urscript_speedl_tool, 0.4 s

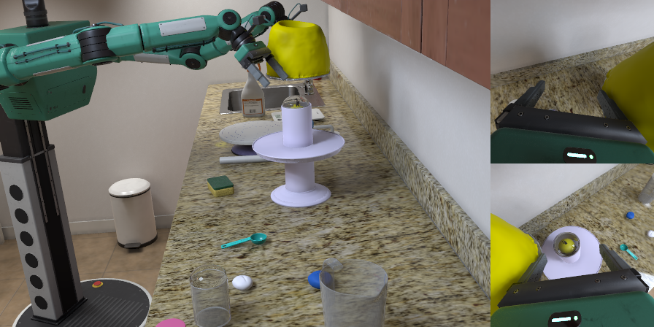R 58 328 1601, 58 73 -37, -49 -5 -87, 106. L 204 331 1888, 63 73 -27, -44 4 -90, 106. Base. Camera 687, -3 34 94, 100 8 0

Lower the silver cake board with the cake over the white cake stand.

speedl(in_tool([-0.001, -0.002, -0.001, 0.00, 0.00, 0.00]), a=5) # right
rq_move(0) # right
speedl(in_tool([-0.001, -0.002, -0.001, 0.00, 0.00, 0.00]), a=5) # left
rq_move(0) # left
set_base([0.012, -0.008, -0.035])
